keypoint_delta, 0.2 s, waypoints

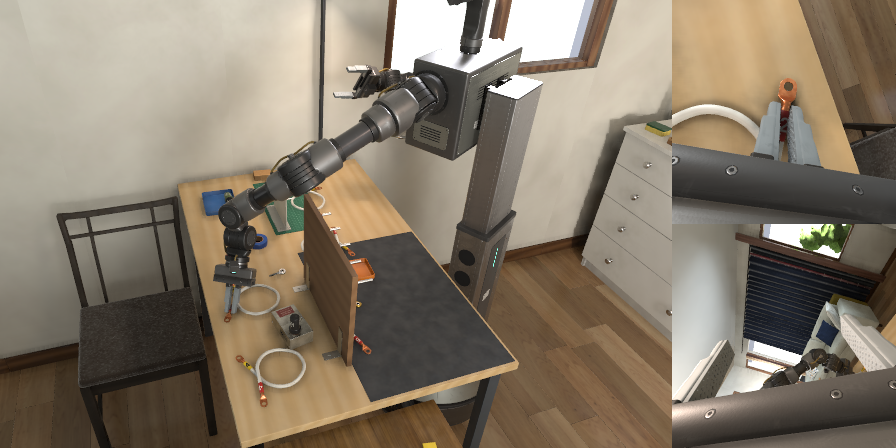R 50 678 1837, -86 -14 -49, -34 88 34, 110. L -263 1109 1166, -10 84 -54, -98 0 18, 9. Base. Camera 1924, 2 57 82, 100 -3 0

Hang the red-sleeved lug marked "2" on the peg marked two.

R499500500 L499495499509501499491501503 B500500500
